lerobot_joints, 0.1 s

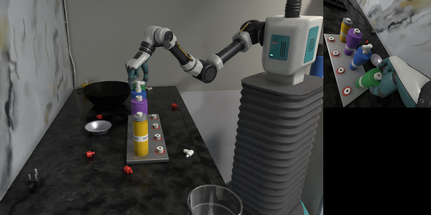R joints 57 10 78 11 -96 -3, 653 -304 171, 0 1 -100, 100 3 0, 36, tips 12 13 124, 16 82 125, 7 45 63, -10 43 56, -22 42 51. Torso joints 323. Base. Camera 1277 583 503, -60 -71 -37, -76 65 0
{"j1.pos": 57.3, "j2.pos": 10.4, "j3.pos": 78.4, "j4.pos": 11.1, "j5.pos": -95.8, "j6.pos": -3.1, "grip.pos": 37, "thumb_x.pos": 12.4, "thumb_y.pos": 12.6, "thumb_z.pos": 124.2, "index_x.pos": 16.2, "index_y.pos": 82.0, "index_z.pos": 125.4, "middle_x.pos": 6.5, "middle_y.pos": 44.7, "middle_z.pos": 62.6, "ring_x.pos": -9.8, "ring_y.pos": 43.4, "ring_z.pos": 55.7, "little_x.pos": -22.0, "little_y.pos": 41.7, "little_z.pos": 51.2, "t1.pos": 322.6, "forward.pos": 0.0, "left.pos": 0.0, "turn_left.pos": 0.0}

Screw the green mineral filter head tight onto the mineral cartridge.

{"j1.pos": 58.0, "j2.pos": 10.3, "j3.pos": 78.5, "j4.pos": 10.7, "j5.pos": -96.5, "j6.pos": -2.7, "grip.pos": 44, "thumb_x.pos": 13.5, "thumb_y.pos": 6.1, "thumb_z.pos": 124.2, "index_x.pos": 15.6, "index_y.pos": 88.0, "index_z.pos": 125.4, "middle_x.pos": 6.6, "middle_y.pos": 44.2, "middle_z.pos": 64.1, "ring_x.pos": -9.9, "ring_y.pos": 43.0, "ring_z.pos": 56.6, "little_x.pos": -21.4, "little_y.pos": 41.0, "little_z.pos": 51.2, "t1.pos": 322.7, "forward.pos": 0.0, "left.pos": 0.0, "turn_left.pos": 0.0}
